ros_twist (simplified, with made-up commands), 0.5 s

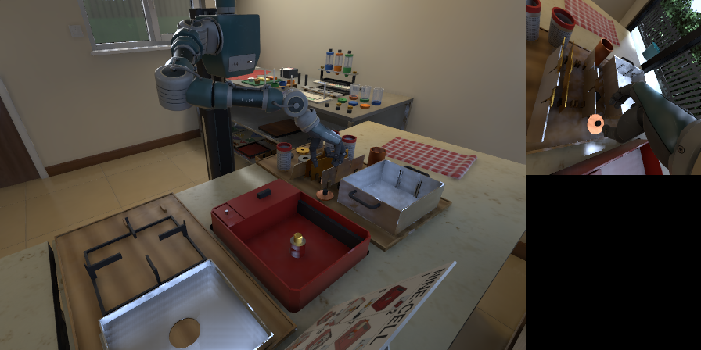R 596 -66 874, 8 -4 -100, 61 79 2, 42, tips 15 18 124, 24 76 125, 7 76 125, -10 40 66, -22 39 59. Base. Camera 1025 -724 1277, -64 58 -50, 68 73 -2

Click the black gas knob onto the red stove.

twist: {linear: {x: 0.045, y: 0.125, z: -0.006}, angular: {x: -0.07, y: -0.04, z: 0.65}}
gripper: {position: 0.043}
thumb: {thumb_x: 0.000, thumb_y: 0.000, thumb_z: 0.000}
index: {index_x: 0.000, index_y: 0.000, index_z: 0.000}
middle: {middle_x: 0.000, middle_y: 0.000, middle_z: 0.000}
ring: {ring_x: 0.000, ring_y: 0.000, ring_z: 0.000}
little: {little_x: 0.000, little_y: 0.000, little_z: 0.000}
cmd_vel: {linear: {x: 0.000, y: 0.000}, angular: {z: 0.000}}
